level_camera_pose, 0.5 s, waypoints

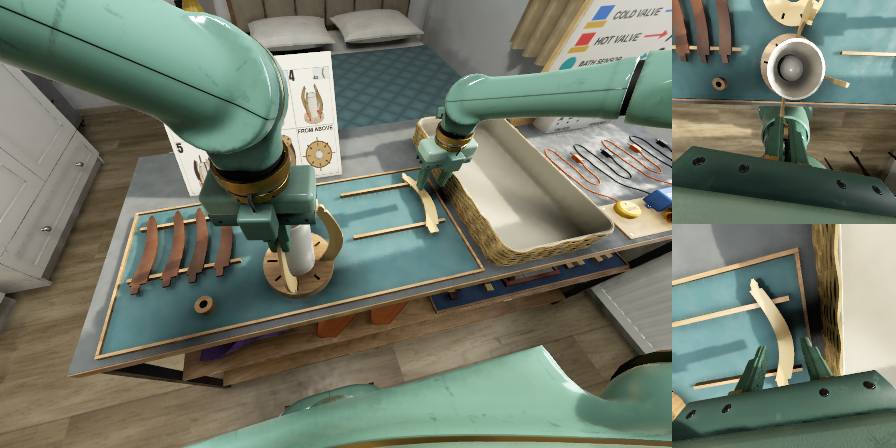R 233 449 440, -1 100 2, 97 0 23, 46. L -78 302 182, 0 100 0, 100 0 3, 5. Base. Camera 523, 0 82 58, 100 0 0
R558612360499600502597500523046 L481575295500600500600500503005 B500500500

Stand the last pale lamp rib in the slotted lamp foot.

R558623360500600502597500522041 L481578297501600500600499503000
